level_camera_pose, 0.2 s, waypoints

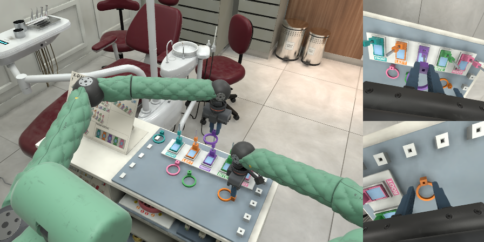R 229 977 741, 0 100 0, -52 0 -85, 38. L 155 866 969, -1 100 0, 87 1 -50, 18. Base. Camera 1055, 1 64 77, 100 -1 0
R557744435500600500448500415038 L539716492499600500587501450018 B500500500

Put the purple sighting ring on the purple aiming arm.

L539717493500600500589500454011
